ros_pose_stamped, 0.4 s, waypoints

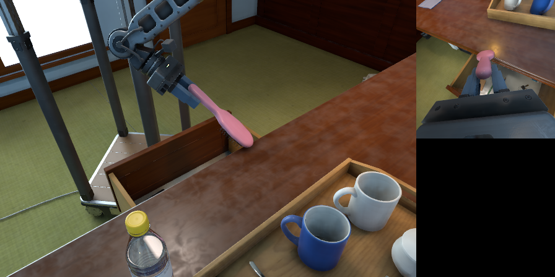R 335 -515 130, 77 -11 -62, -14 -99 -1, 28. Camera 499 -1215 580, -15 76 -63, 99 15 -5
pose: {position: {x: 0.3349, y: -0.5149, z: 0.1302}, orientation: {x: 0.899, y: -0.067, z: 0.432, w: 0.028}}
gripper: {position: 0.0278}

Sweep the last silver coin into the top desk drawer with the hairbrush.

pose: {position: {x: 0.3353, y: -0.5168, z: 0.1478}, orientation: {x: 0.899, y: -0.087, z: 0.428, w: 0.026}}
gripper: {position: 0.0004}
